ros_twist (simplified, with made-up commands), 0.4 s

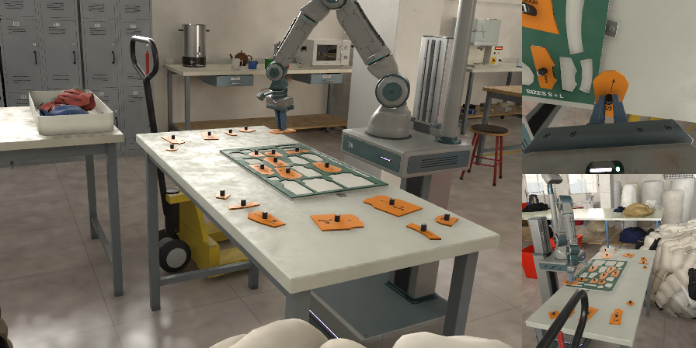R 306 -344 900, -17 -5 -98, 28 -96 0, 13. Base. Camera 1276 1430 1329, -43 -85 -30, -90 44 4

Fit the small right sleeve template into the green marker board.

twist: {linear: {x: -0.012, y: 0.254, z: -0.002}, angular: {x: -0.01, y: -0.01, z: -1.76}}
gripper: {position: 0.000}
cmd_vel: {linear: {x: 0.000, y: 0.000}, angular: {z: 0.000}}
